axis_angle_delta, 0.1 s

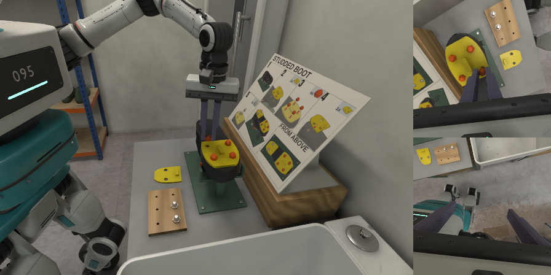R 236 -229 446, 0 0 -100, 0 -100 0, 128. L 512 147 200, 0 0 -100, -100 -4 0, 17. Base. Camera 549 -387 536, -7 84 -54, 99 12 6

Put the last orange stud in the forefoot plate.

right position: 0.0 0.0 0.0
left position: 0.0 0.0 -1.1; rotation: -0.10 0.05 0.99 2.3; gripper: 0.0
